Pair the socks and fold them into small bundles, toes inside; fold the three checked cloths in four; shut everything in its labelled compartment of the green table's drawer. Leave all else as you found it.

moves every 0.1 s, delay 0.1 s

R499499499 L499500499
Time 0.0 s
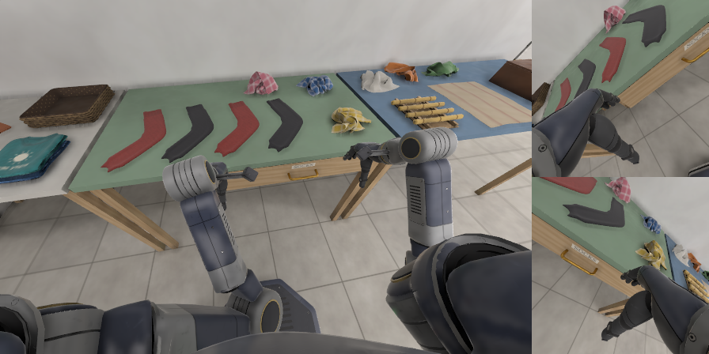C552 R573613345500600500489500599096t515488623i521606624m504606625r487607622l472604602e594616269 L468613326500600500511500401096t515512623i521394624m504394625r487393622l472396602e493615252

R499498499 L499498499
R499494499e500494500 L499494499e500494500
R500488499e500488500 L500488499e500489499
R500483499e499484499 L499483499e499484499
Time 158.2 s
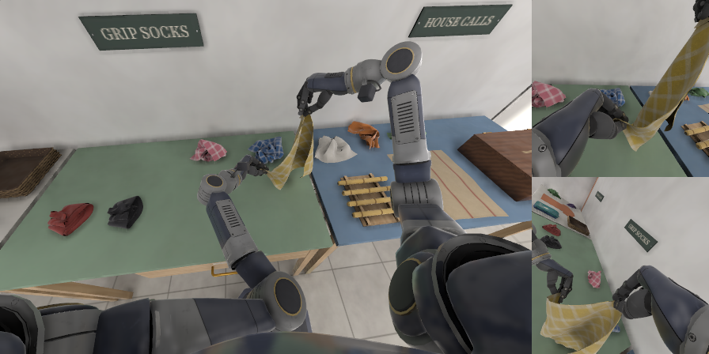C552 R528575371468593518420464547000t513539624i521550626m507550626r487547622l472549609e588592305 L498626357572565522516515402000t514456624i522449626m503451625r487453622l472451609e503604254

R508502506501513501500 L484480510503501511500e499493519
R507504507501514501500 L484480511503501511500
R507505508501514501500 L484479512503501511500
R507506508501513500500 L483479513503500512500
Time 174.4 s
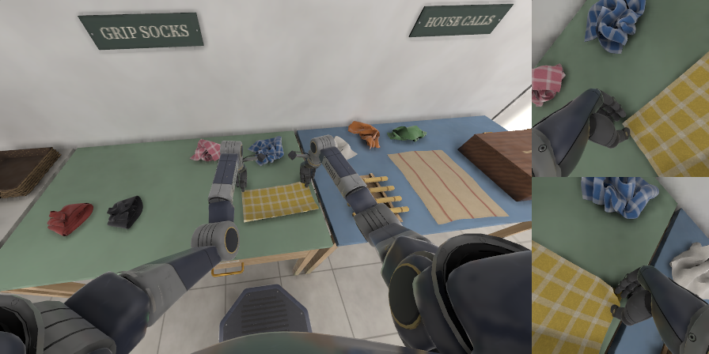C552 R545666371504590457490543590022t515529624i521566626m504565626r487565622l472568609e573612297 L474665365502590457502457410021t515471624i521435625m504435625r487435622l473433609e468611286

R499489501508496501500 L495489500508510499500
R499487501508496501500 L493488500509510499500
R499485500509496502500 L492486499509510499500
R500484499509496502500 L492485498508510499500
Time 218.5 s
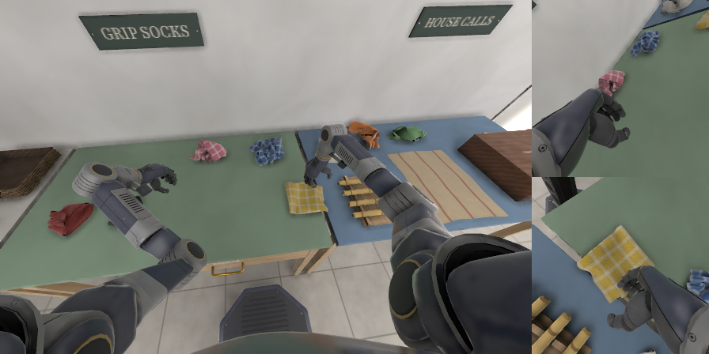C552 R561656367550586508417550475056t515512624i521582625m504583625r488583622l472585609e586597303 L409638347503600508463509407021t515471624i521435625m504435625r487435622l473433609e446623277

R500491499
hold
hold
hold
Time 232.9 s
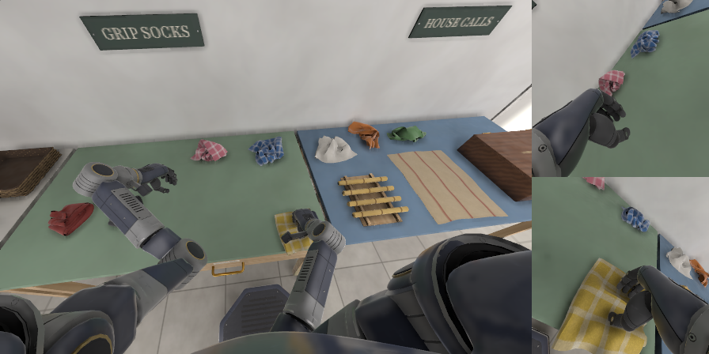C552 R531669319496600501487499599047t514515624i521577625m504577625r488572622l472574609e501611227 L409638348503600508463509407021t515471624i521435625m504435625r487435622l473433609e447623277

Rr500499500l501499500
Ri500499500m500498500
hold
R501502498501501500500l500499500
R501501497501502500500t501500500r500499500
R501501496500502501500
R501501496500503501500t501500501i500499500l500499500
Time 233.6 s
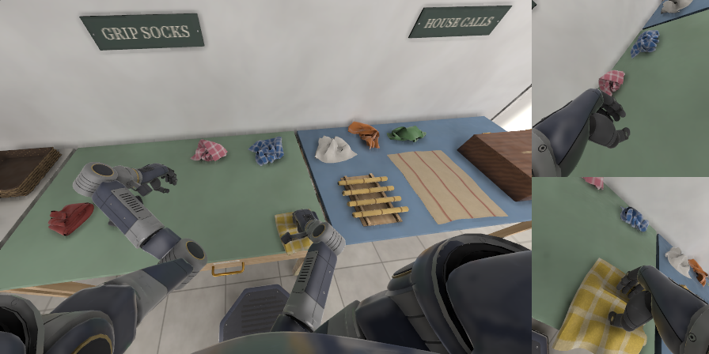C552 R531669319497600501488498599044t514516624i521576625m504575625r488570622l473572609e500610227 L409638348503600508463509407021t515471624i521435625m504435625r487435622l473433609e447623277

R501501496500503500500m500499500
R501501495500503500500m500498500r500499500
R501501495500504500500t501500500i500499500l500499500
R502501495500504500500i500498500m500498500r500498500l500498500
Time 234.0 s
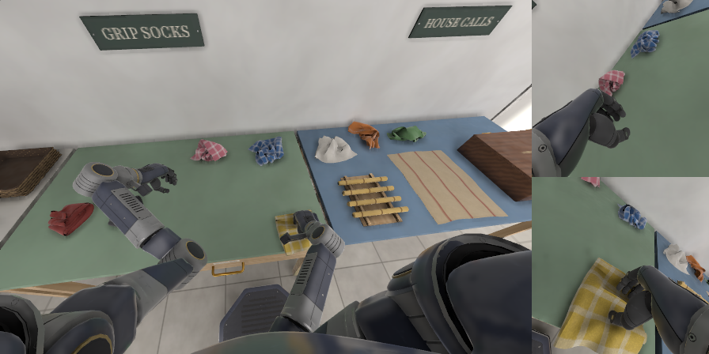C552 R531669317496600501492498600042t515518624i521575625m504575625r488569622l473571609e499608226 L409638348503600508463509407021t515471624i521435625m504435625r487435622l473433609e447623277

R502501495500503500500
R501500496500503500500t500499500m500498500e494494500
R501500496500503500500t500499500i500499500r500499500l500499500e494494501
R501500497e496496500
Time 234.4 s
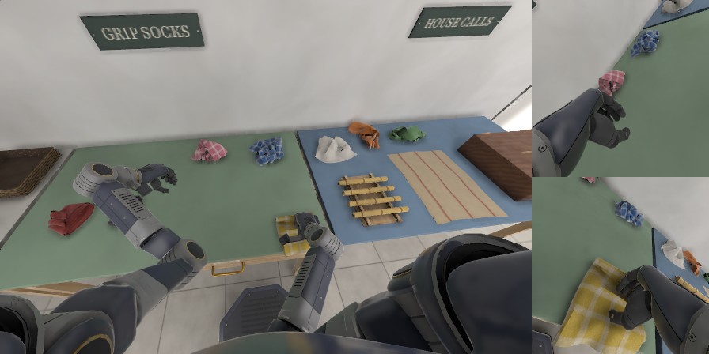C552 R531669316497600501497499600039t515519624i521573625m504573625r488567622l472569609e496606225 L409638348503600508463509407021t515471624i521435625m504435625r487435622l473433609e447623277

R501500498500501500500i500499500
Rt500500501r500499500l500499500
hold
Ri500499500m500499500
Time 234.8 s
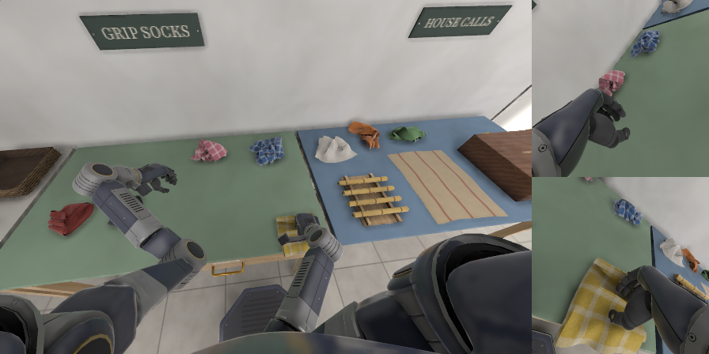C552 R532669315497600501499499600037t515519624i521572625m504572625r488566622l472568609e495604225 L409638348503600508463509407021t515471624i521435625m504435625r487435622l473433609e447623277

Rt500501500i500498500m500498500r500499500l500499500
Rr500498500l500498500
R501501499i500498500m500498500
Rt500501500
Rt500502500r500499500l500499500
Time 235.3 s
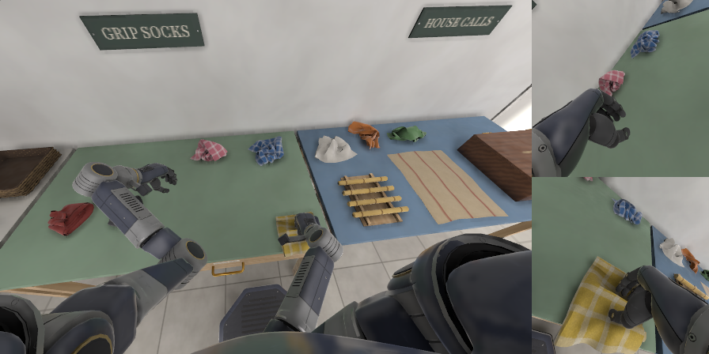C552 R532669315497600501499499600034t515520625i521570625m504570625r488564622l472566609e495604225 L409638348503600508463509407021t515471624i521435625m504435625r487435622l473433609e447623277

R501499499t500501500r499500500l501500500
R501496499501500501500t500499500i500503500m500503500r500506500l500505500
R501493499t500496500i500507500m500507500r500510500l500511500
R501490499502501500500t500495500i500508500m500508500r500513500l500512500
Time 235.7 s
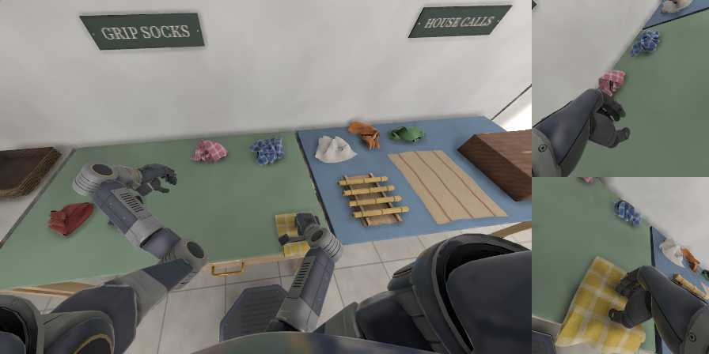C552 R532668315496600502499498600035t515520625i521571625m504571625r487567622l473569610e495604225 L409638348503600508463509407021t515471624i521435625m504435625r487435622l473433609e447623277

R501488499l500509500
R501486498501500500500
R501486498
R500487499501500500500
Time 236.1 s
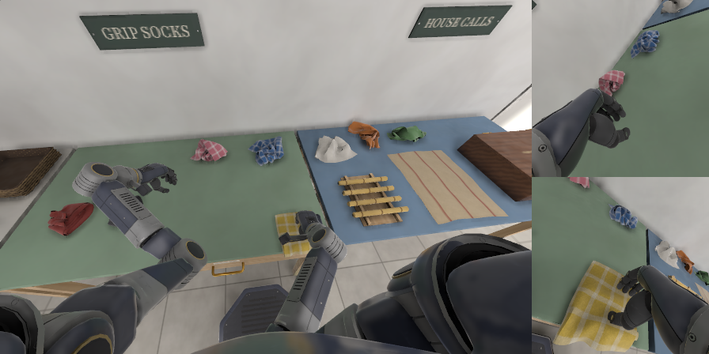C552 R532662315496600503499497600046t515516625i521578625m504578625r487578622l472580610e494602224 L409638348503600508463509407021t515471624i521435625m504435625r487435622l473433609e447623277

R501489499502500500500e497495500
R501491498
R501494499
hold
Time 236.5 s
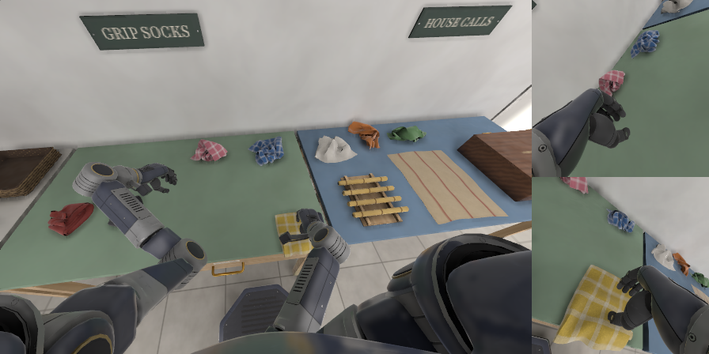C552 R532658315497600505499495600046t515516625i521578625m504578625r487578622l472580610e493600223 L409638348503600508463509407021t515471624i521435625m504435625r487435622l473433609e447623277

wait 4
R501500499
hold
hold
R501500499
Re493495507
Re491493510
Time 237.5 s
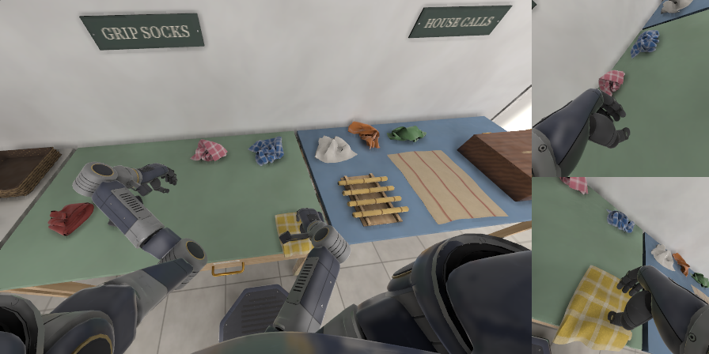C552 R532658315496600505499495600046t515516625i521578625m504578625r487578622l472580610e493600223 L409638348503600508463509407021t515471624i521435625m504435625r487435622l473433609e447623277

hold
hold
hold
B498500500
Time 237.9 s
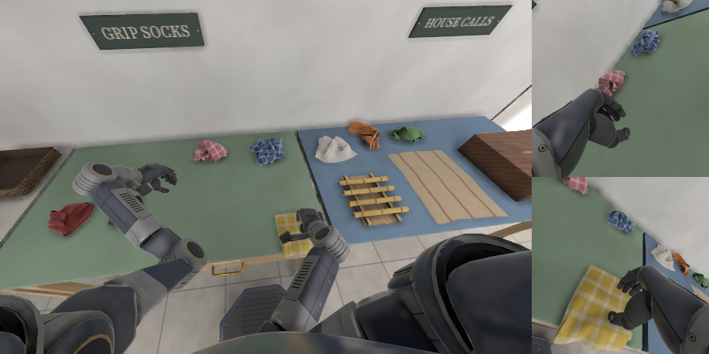C552 R532658315496600505499495600046t515516625i521578625m504578625r487578622l472580610e491598225 L409638348503600508463509407021t515471624i521435625m504435625r487435622l473433609e447623277

B488500500
B473499500
B458498500
B449498500
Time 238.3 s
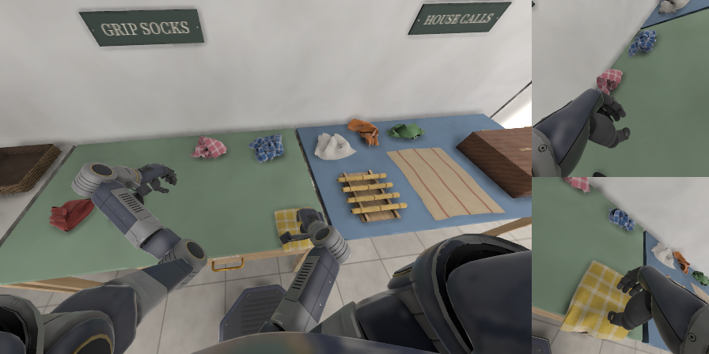C553 R532658313497600504499496600047t515516625i521578625m504578625r487578622l472580610e491598224 L409638346503600507463508407021t515471624i521435625m504435625r487435622l473432609e447623277

B445498500
B448499500
B456499500
R500502504 B468499500
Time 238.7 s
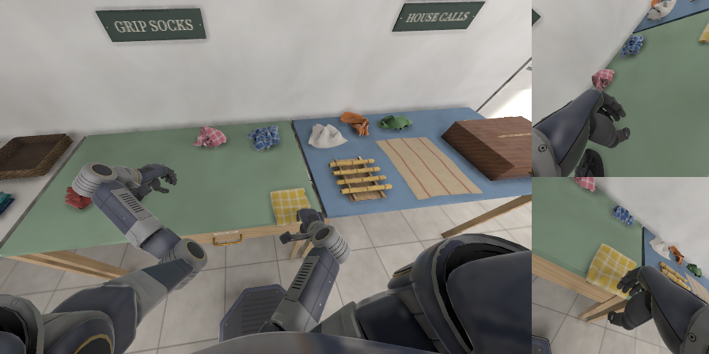C552 R532658315496600505499494600047t515516625i521578625m504578625r487578622l472580610e490598229 L409637348503600509463509407021t515471624i521435625m504435625r487435622l473432609e446623282

B483499500
hold
hold
hold
